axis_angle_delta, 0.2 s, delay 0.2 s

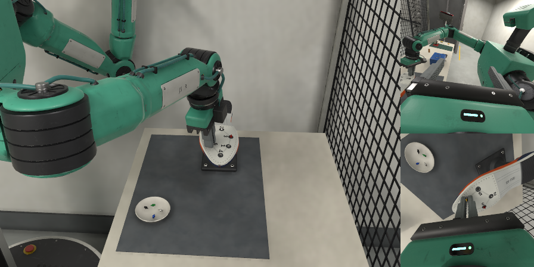R 630 -6 173, 10 18 -98, 29 94 20, 6. L 337 249 483, -10 -99 -7, -99 10 11, 110. Camera 670 -768 713, -7 82 -56, 100 7 -1

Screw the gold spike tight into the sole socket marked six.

right position: 0.0 0.0 -0.1; rotation: 0.09 0.18 -0.98 50.3; gripper: 0.0
left position: 0.0 0.0 0.0; rotation: 0.83 -0.54 0.11 0.1
